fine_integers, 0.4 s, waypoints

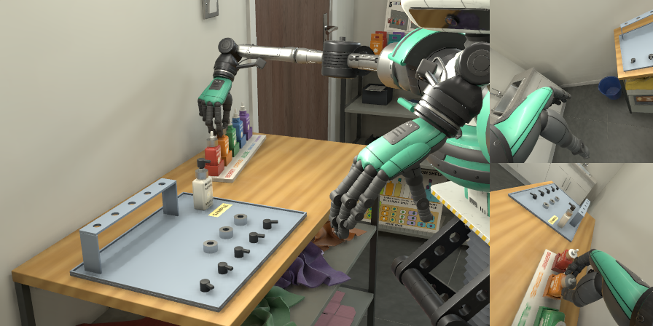R 468 -608 110, -1 0 -100, 59 81 -1, 25, tips 15 25 125, 24 64 126, 6 67 126, -10 40 66, -22 39 60. L 370 364 274, 0 0 -100, -100 0 0, 96, tips 15 12 123, 21 -106 124, 4 -106 125, -13 -107 122, -28 -104 102. Base. Camera 653 1094 636, -14 -93 -34, -99 16 -3
46799,-60751,11048,-9669,-29801,86,2507,1512,2532,12490,2378,6365,12624,624,6714,12561,-1015,4027,6588,-2162,3912,5956,37015,36359,27439,22200,-22219,1,9600,1503,1199,12308,2111,-10566,12424,395,-10620,12530,-1256,-10690,12154,-2814,-10439,10221,0,0,0

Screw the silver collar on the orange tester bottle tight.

46841,-60857,10969,-17155,-26284,175,791,1604,3535,12262,2312,6154,12452,627,6220,12420,-1012,4024,6157,-2062,3912,5656,37021,36351,27441,22198,-22215,-2,9600,1502,1199,12308,2112,-10566,12423,395,-10620,12530,-1256,-10691,12154,-2815,-10439,10221,2,10,-2
